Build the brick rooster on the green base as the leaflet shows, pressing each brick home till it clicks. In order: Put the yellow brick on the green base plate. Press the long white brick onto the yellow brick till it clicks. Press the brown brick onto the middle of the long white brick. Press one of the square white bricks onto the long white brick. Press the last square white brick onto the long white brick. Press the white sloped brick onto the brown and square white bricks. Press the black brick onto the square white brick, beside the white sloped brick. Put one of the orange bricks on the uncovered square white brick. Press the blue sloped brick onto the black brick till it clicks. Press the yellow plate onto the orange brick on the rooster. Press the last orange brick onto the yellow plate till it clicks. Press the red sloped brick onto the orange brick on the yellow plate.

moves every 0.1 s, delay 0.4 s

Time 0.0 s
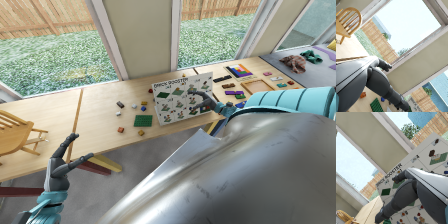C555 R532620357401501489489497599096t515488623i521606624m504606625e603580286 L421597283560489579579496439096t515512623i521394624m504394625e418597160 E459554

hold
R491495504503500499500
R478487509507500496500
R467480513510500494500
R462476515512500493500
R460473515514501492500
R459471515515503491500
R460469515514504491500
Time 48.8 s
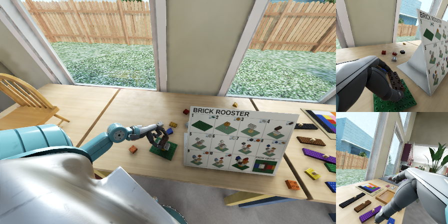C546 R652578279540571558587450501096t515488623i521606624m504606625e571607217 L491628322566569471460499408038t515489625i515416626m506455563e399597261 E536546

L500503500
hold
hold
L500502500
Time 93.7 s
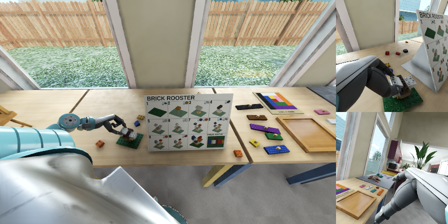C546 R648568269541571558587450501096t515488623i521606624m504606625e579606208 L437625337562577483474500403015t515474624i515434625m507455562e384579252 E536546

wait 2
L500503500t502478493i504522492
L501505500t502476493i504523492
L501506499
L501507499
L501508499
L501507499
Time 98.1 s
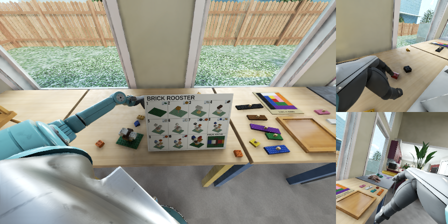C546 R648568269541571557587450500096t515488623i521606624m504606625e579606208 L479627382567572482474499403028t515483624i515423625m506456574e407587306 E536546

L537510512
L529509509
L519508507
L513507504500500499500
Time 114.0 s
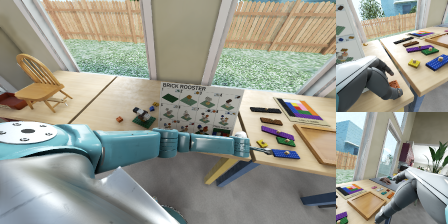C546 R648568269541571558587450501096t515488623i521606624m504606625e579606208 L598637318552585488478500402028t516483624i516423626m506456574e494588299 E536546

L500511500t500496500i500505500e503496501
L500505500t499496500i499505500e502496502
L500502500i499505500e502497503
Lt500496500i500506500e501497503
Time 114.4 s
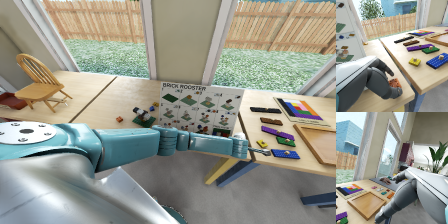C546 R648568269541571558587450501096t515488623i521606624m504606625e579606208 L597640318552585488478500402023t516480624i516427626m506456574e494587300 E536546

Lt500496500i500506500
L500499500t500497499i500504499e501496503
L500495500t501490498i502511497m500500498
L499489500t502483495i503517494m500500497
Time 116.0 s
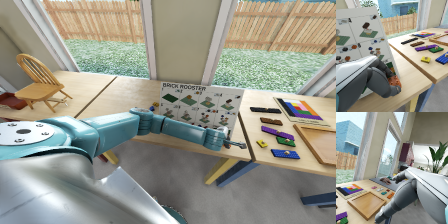C546 R648568269541571558587450501096t515488623i521606624m504606625e579606208 L567630321551585486473500404015t515475624i516434625m507456565e466586321 E536546

hold
hold
Le500505496
Le497515487
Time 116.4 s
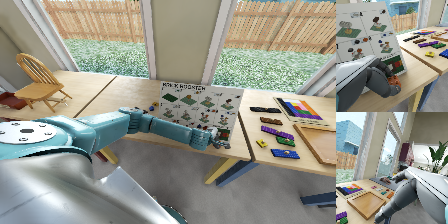C546 R648568269541571558587450501096t515488623i521606624m504606625e579606208 L562632321551585485472500404015t515475624i516434625m507456564e459587322 E536546

Le496523480
L500500499e496525476
Le498525473
Le499524471
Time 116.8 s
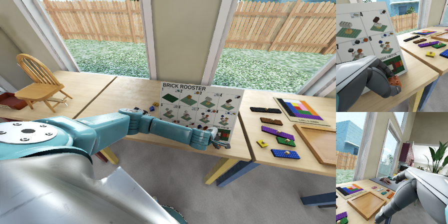C546 R648568269541571558587450501096t515488623i521606624m504606625e579606208 L562632321551585485472500404015t515475624i516434625m507455562e458590319 E536546

Le501522469
Le503520468
L500501500e503514476
Le502506489
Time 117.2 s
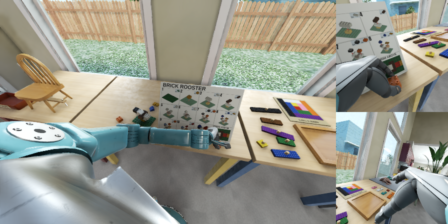C546 R648568269541571558587450501096t515488623i521606624m504606625e579606208 L562632321551585485472500404015t515475624i516434625m507455562e457600308 E536546

hold
hold
L500500500
L499499501
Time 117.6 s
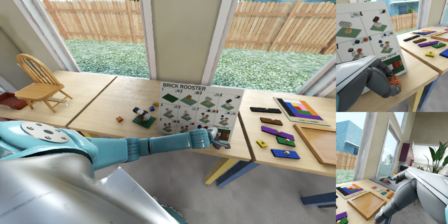C546 R648568269541571558587450501096t515488623i521606624m504606625e579606208 L562632321551585485472500404015t515475624i516434625m507455562e458606299 E536546

L492490504t503481495
L484480508500501500500
L473475513
L464474517500501500500
L459475519500502500500
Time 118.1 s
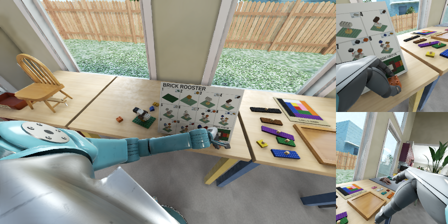C546 R648568269541571558587450501096t515488623i521606624m504606625e579606208 L560629322551585485472500404015t515475624i516434625m507455562e457606300 E536546

L459476520e461485519
L458478520500502500500
L458478521500502500500
L458478521499503501500
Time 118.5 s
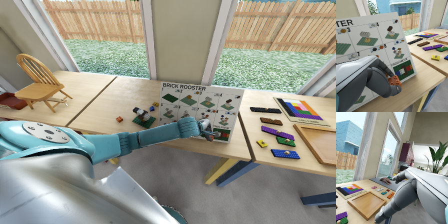C546 R648568269541571558587450501096t515488623i521606624m504606625e579606208 L544618329551585484470500405015t516475624i516434625m507455562e445603306 E536546

L458478520
L458478520500502500500
L458478520500503500500
L458479521e456459504
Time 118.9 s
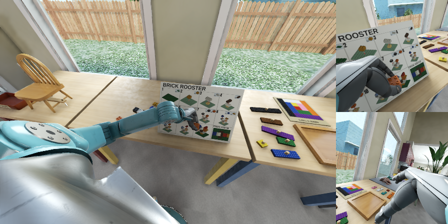C546 R648568269541571558587450501096t515488623i521606624m504606625e579606208 L529610337550585482467500406015t516475624i516434625m507455562e427594312 E536546

L457479521500502500500e456454500
L457479521500503500500
L457480520
L462482519500502500500e469446492
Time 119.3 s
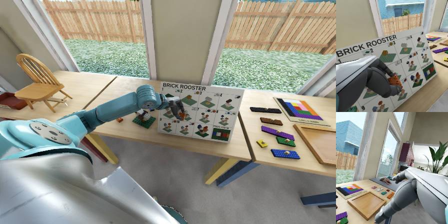C546 R648568269541571558587450501096t515488623i521606624m504606625e579606208 L508600347549585481464500407015t516475624i516434625m507455562e408579314 E536546

L469484516500502500500e482472490
L471485515500502500500e489501486
L464486518e492519482
L458488520500502500500
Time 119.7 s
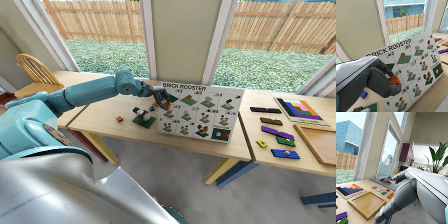C546 R648568269541571558587450501096t515488623i521606624m504606625e579606208 L493592354549585479461500408015t516475624i516434625m507455562e392557312 E536546

L457500521
L461515519500502500500
L473532514500502500500
L485545508500502501500
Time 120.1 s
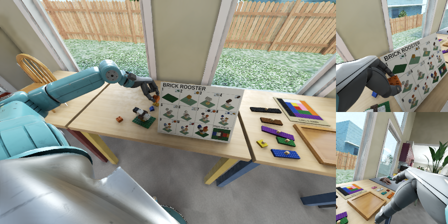C546 R648568269541571558587450501096t515488623i521606624m504606625e579606208 L478586361549585478458500409015t516475624i516434625m507455562e388561305 E536546

L493550503500502501500
L498549501
L500542500500501500500
L500533500
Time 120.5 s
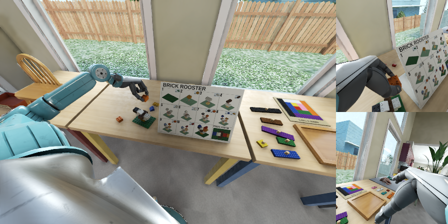C546 R648568269541571558587450501096t515488623i521606624m504606625e579606208 L465601367548584476455500411015t516475624i516434625m507455562e388569300 E536546

L500524500
L500517501
L500512500
L500509500
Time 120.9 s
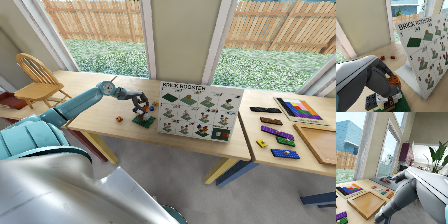C546 R648568269541571558587450501096t515488623i521606624m504606625e579606208 L465616367548584475454500411015t516475624i516434625m507455562e391576298 E536546

L500505500
hold
hold
hold
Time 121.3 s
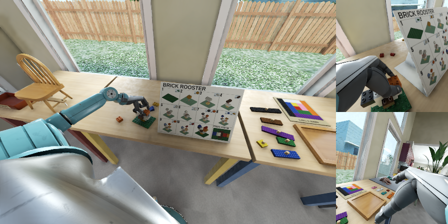C546 R648568269541571558587450501096t515488623i521606624m504606625e579606208 L465623367548584475454500411015t516475624i516434625m507455562e392579297 E536546

hold
L501501500501501501500
L501502500501502501500
L501503500501502501500
L500504500
L500504500
L500503500
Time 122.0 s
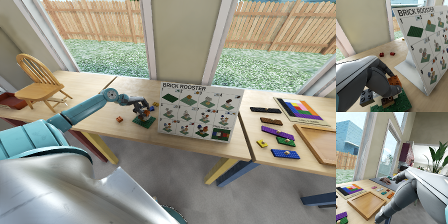C546 R648568269541571558587450501096t515488623i521606624m504606625e579606208 L465623368547585475453500412015t516475624i516434625m507455562e393579298 E536546

L500502500
hold
L499502500
hold
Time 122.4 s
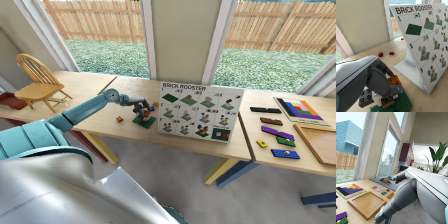C546 R648568269541571558587450501096t515488623i521606624m504606625e579606208 L465625368546585475452500412015t516475624i516434625m507455562e393580298 E536546

hold
hold
hold
L499503500
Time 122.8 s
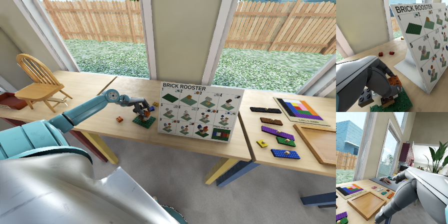C546 R648568269541571558587450501096t515488623i521606624m504606625e579606208 L465625368546585475452500412015t517475624i516434625m507455562e393580298 E536546

L499504500t500481495i502517495
L498505500
L497506501
L497507501
L497508500
hold
